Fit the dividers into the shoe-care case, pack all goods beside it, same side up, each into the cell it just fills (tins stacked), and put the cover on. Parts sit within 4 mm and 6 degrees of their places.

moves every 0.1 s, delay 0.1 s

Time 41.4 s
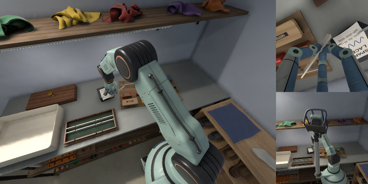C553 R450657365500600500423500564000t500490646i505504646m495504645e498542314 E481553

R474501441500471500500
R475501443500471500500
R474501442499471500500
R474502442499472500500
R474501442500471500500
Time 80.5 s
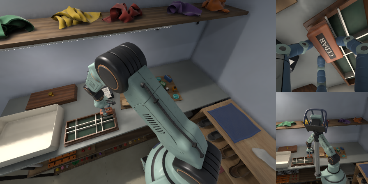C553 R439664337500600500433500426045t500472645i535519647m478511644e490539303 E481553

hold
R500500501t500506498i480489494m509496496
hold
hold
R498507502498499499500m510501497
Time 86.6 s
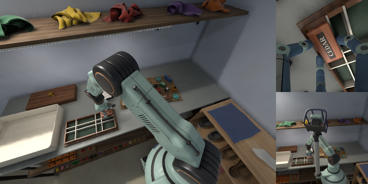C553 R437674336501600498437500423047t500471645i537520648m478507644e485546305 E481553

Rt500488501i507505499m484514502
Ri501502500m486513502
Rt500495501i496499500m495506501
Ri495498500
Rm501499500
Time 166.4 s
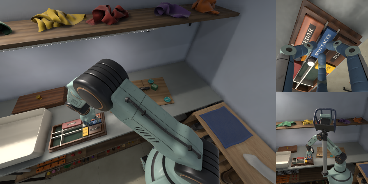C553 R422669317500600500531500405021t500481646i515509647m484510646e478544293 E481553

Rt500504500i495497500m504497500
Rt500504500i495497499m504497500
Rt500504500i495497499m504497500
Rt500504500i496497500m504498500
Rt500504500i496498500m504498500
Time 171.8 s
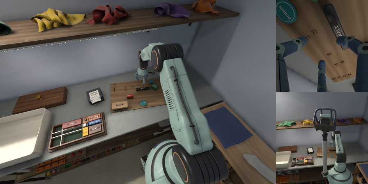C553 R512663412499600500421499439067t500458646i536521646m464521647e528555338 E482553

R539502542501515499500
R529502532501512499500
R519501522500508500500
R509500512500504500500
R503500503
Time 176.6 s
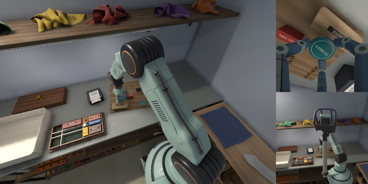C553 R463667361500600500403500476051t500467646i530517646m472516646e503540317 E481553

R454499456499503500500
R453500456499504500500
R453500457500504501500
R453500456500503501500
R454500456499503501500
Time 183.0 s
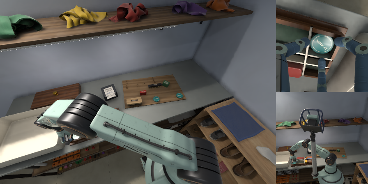C553 R394675295502600499400502494057t500463646i532518646m469517647e463563280 E481553

R500474500t500496500i503502500m496503500
R501471500
R501478500
R500490500
hold
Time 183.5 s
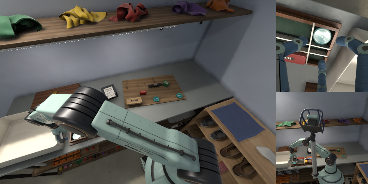C553 R394662295501600499400501494066t500459646i536521646m464521647e466556280 E481553

hold
hold
R511500505t500499500
R524501511
R538500518500501500500
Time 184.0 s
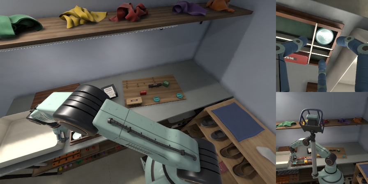C553 R397662297502600499400501494067t500458646i536521646m464521647e467554280 E482553

R548500522
R555500525500501500500m499500500
R557500526501502500500
R558500527
R558501527500501499500
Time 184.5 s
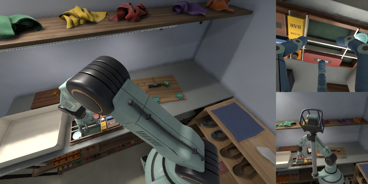C553 R424662309500600499400500497067t500458646i536521646m464521647e480539287 E481553

R558501527500501499500
R557500526
R558500526500501499500
R557501526500502499500
R557501527501502499500
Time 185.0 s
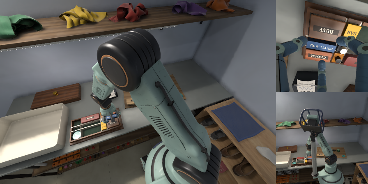C553 R456663324500600499400500498067t500458646i536521646m464521647e496529296 E481553

R558500527
R557500527501501499500
R557501527
R558501527500501499500
R558500527500502499500
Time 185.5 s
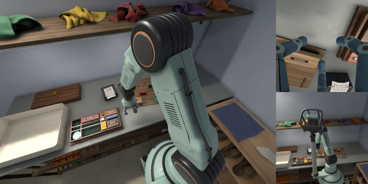C553 R488663339500600499400500501067t500458646i536521646m464521647e512524305 E481553

R557500527
R557500527501501499500
R557501527501501499500
R558501528
R558500528501501499500
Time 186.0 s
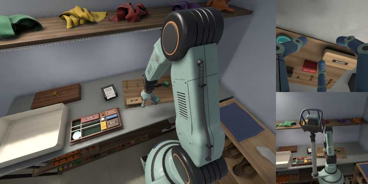C553 R520663353500600499400500503067t500458646i536521646m464521647e529524313 E482553

R558500528501502499500
R557500527
R559501527500501499500
R558500527500501499500
R558500527
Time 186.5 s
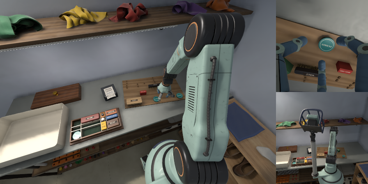C553 R552663368500600499400500506067t500458646i536521646m464521647e547527320 E481553

R557500527501502500500
R558501527
R555501525
R551500524500501499500
R541500519
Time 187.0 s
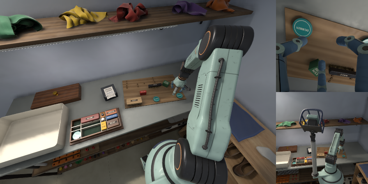C553 R582664382499600500400499508067t500458646i536521646m464521647e564535326 E481553

R529501513501501499500
R514500507
hold
R500500501
hold
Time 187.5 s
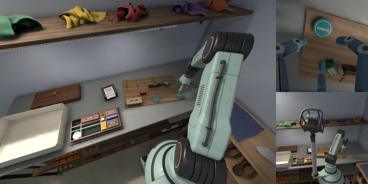C553 R593664387500600500400500509067t500458646i536521646m464521647e571541328 E481553

R500502499
R501510495
R502521491
R504533488
R504538488
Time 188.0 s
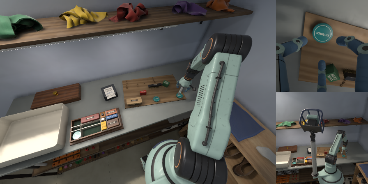C553 R594670385500600500400500509067t500458646i536521646m464521647e572542329 E481553

R502531492
R501520497
R500509500
hold
hold
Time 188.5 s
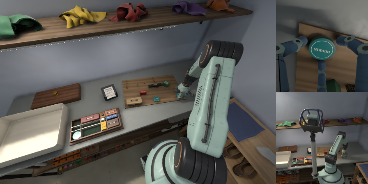C553 R595682382500600500400500509067t500458646i536521646m464521647e574550333 E482553

hold
Rt500505500i496498500m504498500
hold
Ri496498500m504498500
Rt500504500i496498500m504498500
Rt500505500i496498500m504498500
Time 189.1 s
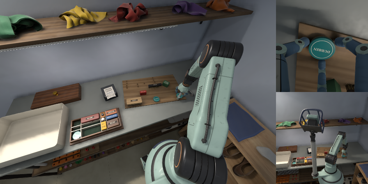C553 R594682382500600500400500509058t500463646i532519646m467519647e574550333 E481553

Ri497498500m504498500
Rt500501500i500499500m501500500
Rt500504499i494496498m507496498
Rt500509497i488492496m512492496
Rt500512496i484491494m516490494
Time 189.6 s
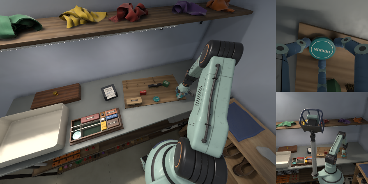C553 R594682382500600500400500509053t500465647i530518646m470517647e574550333 E481553

R500494500i485491495m515491495
R500484500
R497473498
R491465496i485492495m514492495
R477468490
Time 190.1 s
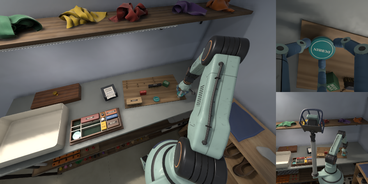C553 R593674381500600501400500509051t500466646i529517646m471517646e573545330 E481553

R459480483499499500500
R446493478
R441498476500499500500
R441500475500498501500
R442500475
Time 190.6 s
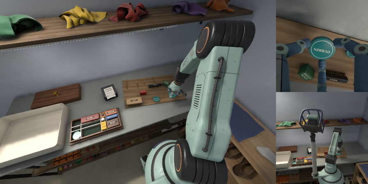C553 R568666370501600501400501507051t500466646i529517646m471517646e559532323 E481553

R441500475
R441500475499499500500
R441500475
R440500475500498501500
R441500475
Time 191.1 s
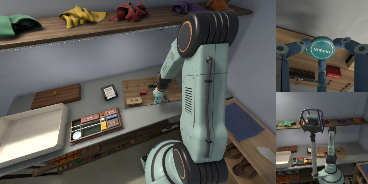C553 R536666357501600500400501505051t500466646i529517646m471517646e541526318 E482553

R441500475
R440500475499499501500
R440500475499498501500
R440500475
R439500474500499501500
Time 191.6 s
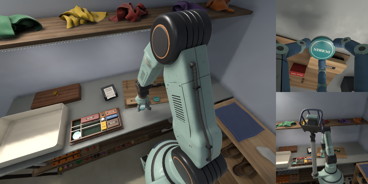C553 R504666342501600500400501502051t500466646i529517646m471517646e523524311 E482553

R441500475500499501500
R440500475499498501500
R440500475
R440500475
R440500475500499501500
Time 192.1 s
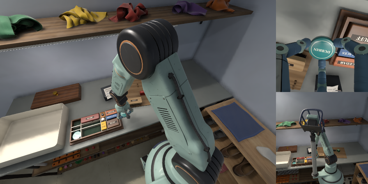C553 R472666328501600500400501500051t500466646i529517646m471517646e505526302 E481553

R441500476500498501500
R440500476
R440500475499499501500
R441500475499499501500
R440500475499498501500
